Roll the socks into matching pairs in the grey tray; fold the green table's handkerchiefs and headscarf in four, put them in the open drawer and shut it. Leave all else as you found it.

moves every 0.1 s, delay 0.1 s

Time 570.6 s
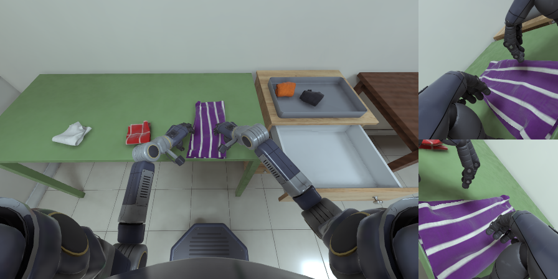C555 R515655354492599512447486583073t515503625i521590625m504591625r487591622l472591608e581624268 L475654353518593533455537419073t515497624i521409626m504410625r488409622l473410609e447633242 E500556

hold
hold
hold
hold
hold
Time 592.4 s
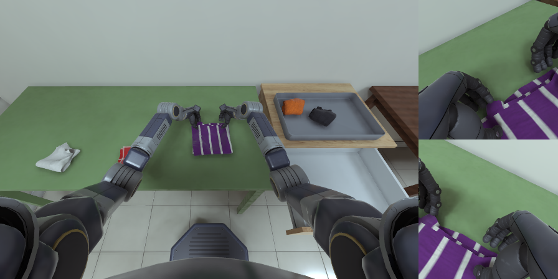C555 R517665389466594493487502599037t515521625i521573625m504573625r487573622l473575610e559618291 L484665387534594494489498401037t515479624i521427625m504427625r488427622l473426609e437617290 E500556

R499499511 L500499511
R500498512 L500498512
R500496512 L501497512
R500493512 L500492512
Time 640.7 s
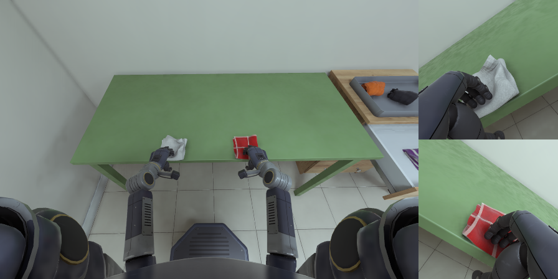C555 R544671338487595527495472596052t515513624i521580625m504580626r487581622l473583609e542628223 L455671335512595527501527404052t515487624i521419625m504420625r487419621l473417609e465627221 E500556

R500507497513500501500 L500506497513500500500
R499506497511500500500 L500504498511500500500
R500505498509500500500 L500504499510500500500
R500505498507499501500e521499495 L500504499508500500500e479499494
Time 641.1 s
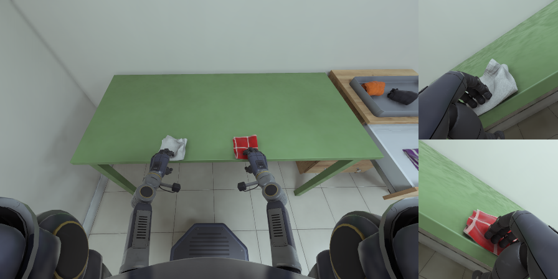C555 R543673337486587547496452588053t515513624i521581625m505581626r487581622l473583609e546626216 L455673335512588547500547412052t515487624i521419625m504420625r487419621l473417609e460625214 E500556

R500505499506499500500 L500504499507500500500e491499498
R501505499506501500500e501499499 L499504499506500500500e500499499
R500506498505501500500m499498499e491499499 L499504499505500500500e509500501
R500505498505500500500i501498500e483500502 L499504500505500500500e517500503
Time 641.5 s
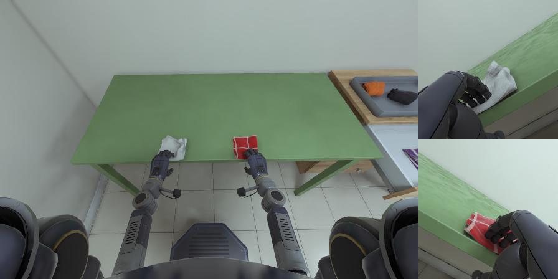C555 R544674338485582556496443582053t515513624i521581625m505581626r487581622l473583609e552626214 L455674335512582556500557418053t515487624i521419625m504419625r487419621l473417609e454625212 E500556

R501505499508500500500e477500505 L500504500508500500500e524500506
R500507500513500500500i500497501m500496500 L500505500513500500500e526500511
R500505500511500500500i500496501m500496500 L500504501512499500500e518501510
R501503500505500500500 L499502501e507501506
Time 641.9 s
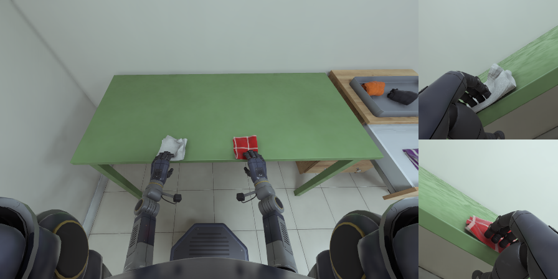C555 R544676338485573567496432574054t515513624i522582625m504582625r487581622l473583609e542626216 L455676335512573567500567426053t515487624i521419625m504418625r487419622l473417609e464625215 E500556

Lm499503500
Ri500496499
Ri499495499
hold
Rt500502500i499497500m500496500r500498500l500498500 Lt500498500i500502500m500504500r500502500l500501500
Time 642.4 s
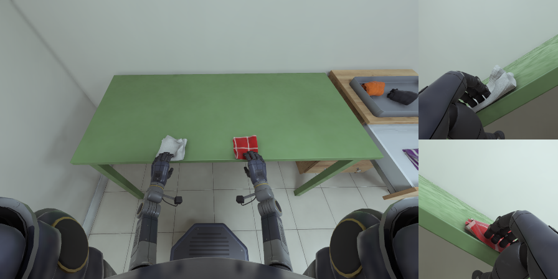C555 R544676338485570570496429570053t515513624i521581625m504580625r487581622l473583609e540626217 L455676335511570571500571430053t515487624i521419625m503419626r487419622l473417609e466625216 E500556

R500501499t500505500i500499500m500495500r500495500l500495500 L500500499t500495500i500505500m500506500r500505500l500505500
R500500498i500499500r500495500l500494500 L500499498r500505500
R500500497t500504500i500499500m500498500r500495500l500495500 L500498497t500496500i500505500m500506499r500505500l500505500
R500499496t500504500i500499500m500500499r500495500l500495500 L501498497t500496500i500504500m500506499r500505500l500505500
R500498496i500499500m500500499r500494500l500495500 L501498497i500504500m500506499r500505500l500505500
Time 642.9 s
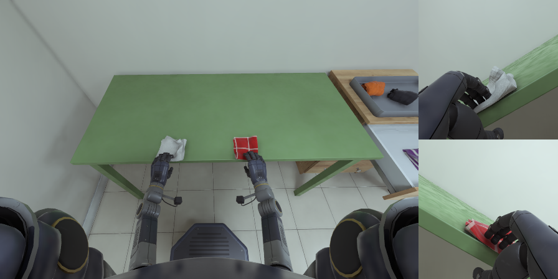C555 R544675337485570570496429570048t515518624i521581626m504580626r487577622l473577609e540626217 L455675335511570570500571429044t515482624i521424625m504422626r487423622l472422609e466625215 E500556

R500498497t500503500i500499500m500499500r500494500l500495500 L500498497t500496500i500504500r500505500l500505500
R500498497t500503500i500500499m500501501r500494499l500495500 L500498497t500497500i500504500m500505500r500505500l500505500
R500498497t500503500i500501500r500494499l500495500 L500498497t500496500i500504500m500505500r500505500l500505500
R500498498t500503500i500501500r500494499l500495500 L500498497t500496500i500504500m500505500r500506500l500505500
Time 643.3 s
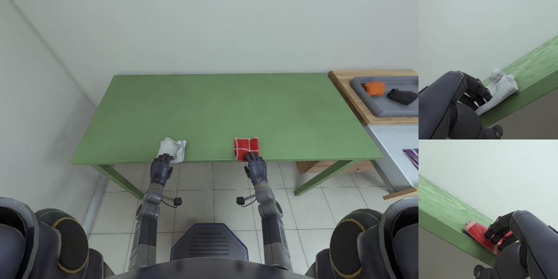C555 R544675336485570570496429570044t515521624i521581625m504579625r487572622l473571609e540625215 L455675334511570570500571429036t515478624i521428625m504427625r487428622l472429609e466624214 E500556

R500497498t500503500r500495500l500495500 L500498498t500496500i500504500m501505500r500506500l500505500
R500497498t500503500r500495500l500495500 L500497498t500496500i500504500m501505500r500506500l500505500
R500497498t500503500r500495500l500495500 L500497497t500496500i500504500m500505500r500506499l500505500
R500497498t500504500r500494500l500495500 L501497498t500496500i500504500m500505500r500507499l500505500
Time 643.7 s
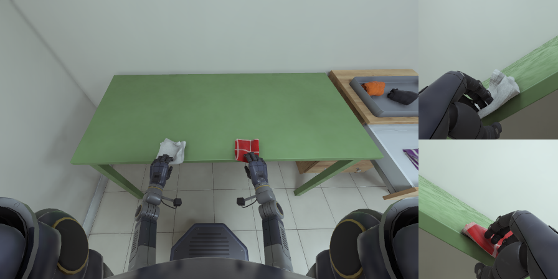C555 R544674335485570570496429571041t515525624i521582625m504580626r487567622l472565609e539624214 L455674333511570570500571429026t515474624i521433625m504432626r487434622l472435609e467623213 E500556

R500497498r500494500l500495500 L500497498t500496500i500504500m500506500r500506499l500505500
R500497498t500504500r500494500l500495500 L500497498t499496500i500505500m500506500r500505500l500506500
R500496498t500503500r500494500l500495500 L500497499t499496500i500505500m500506500r500505500l500506500
R500496498t499503500r500494500l500495500 L500496499t500496500i500505500m500506500r500505500l501506500
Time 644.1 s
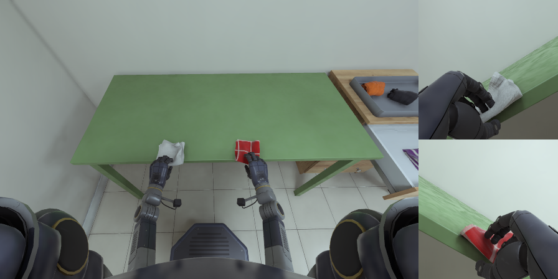C555 R544672334485570570496429571037t516529624i521582625m504580626r487560622l472558609e539624213 L455672332511570570500571429016t515469624i521438625m504439626r487441621l472442609e467623212 E500556

R500496499t499503500r500494500l500495500 L500496499t500495500i500505500m500506499r500505500l501506500
Rt500503500r501494500l500495500 L500497499t500495500i500505500m500506499r500505500l500506500
R500498500t500504500r501494499l500495500 L500498499t500495500i500505500m500506500r500505500
Rt500504500r500494499 Lt500495500i500506500m500505500r500506500
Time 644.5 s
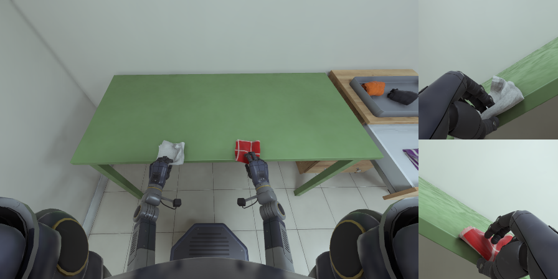C555 R544671334485570570497429571034t515532624i521582625m504580626r487553622l472552609e539623212 L455671332511570570501571429005t515464625i521444626m504446625r487447622l472449610e467622211 E500556

Rt500504500 L500499500t500493500i500506500m500506500
R500499499t500504500 Lt500492499i500507498m500506499
Rt500504500 Lt501486496i499508498m500505498
Rt500504500 Lt502473489i498514494m501508495
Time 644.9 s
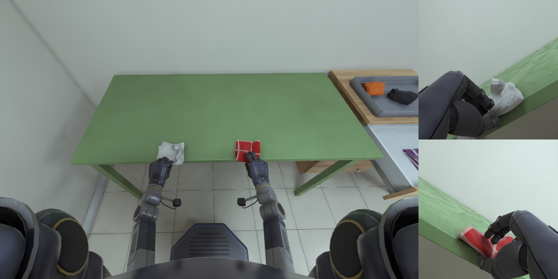C555 R544671334485570570497429571029t515537624i521582625m504580626r487547621l472549609e539623212 L455670332511570570501571429000t515464626i521448626m504449627r487452622l472452609e467622211 E500556

Rt500504500 Lt504462481i497520490m501511493
R500500500t500504500 Lt504460480i498521490m502512493
Rt500505500 Lm502512494
Rt500505500
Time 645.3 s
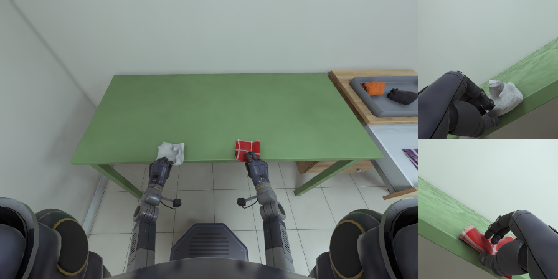C555 R544671334485570570497429571025t515542625i521582625m504580626r487547621l472549609e539623212 L455671332511570570500571429000t515463626i522449626m501450626r487453622l472452609e467622211 E500556

hold
Rt500502499i500498500m500498499r499510502l499507501
R499500500t501515494i500489499m500493499r500526500l500526500 L499501500
Rt503526487i500483498m500489498
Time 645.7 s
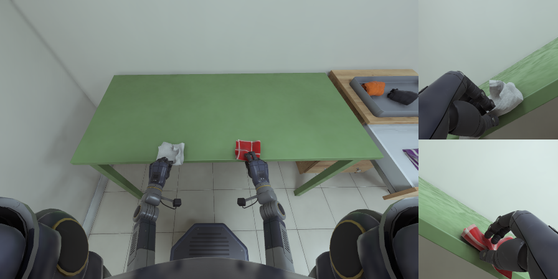C555 R544671334485570570497429571020t515546625i521581625m504580625r487549622l472550609e539623212 L455671332511570570500571429000t515463626i521449626m501450626r487453622l472452609e467622211 E500556

Rt504529484i499482497m500489498l502517499
Rt503520489r501504500
Ri499487497l501500500
Ri500486497
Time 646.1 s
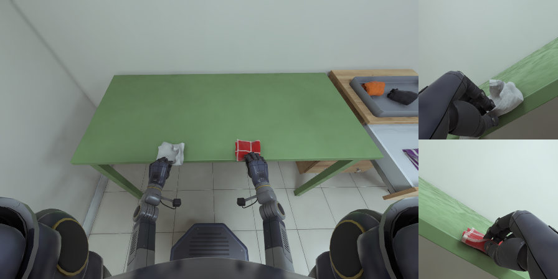C555 R544671334485570570497429571000t516560619i521573625m504572624r487572621l472574609e539623213 L455671332511570570500571429000t515463626i521449626m501450626r487453622l472452609e467622211 E500556

Rt503518489i500484496m500492498r500497500l500497500
R500499500t503518489 L500499500500501499500
R500496501498498501500 L500495501498503499500
R500492502497496501500 L500492502497504499500
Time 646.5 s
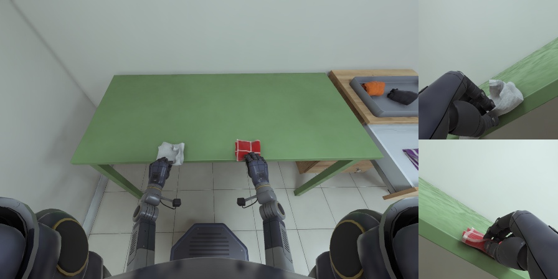C555 R544671334485570570497429571000t516561619i521574625m504572625r488570622l473572609e539623213 L455671332512570570501571429000t515463626i521449626m501450626r487453622l472452609e466623211 E500556

R500490502497495501500 L500490503497505499500
R500489503496495501500 L500489503496505499500
R500488504495495501500 L499487504495505499500
R500486505494496500500e530502500 L499486505494504500500e470502499
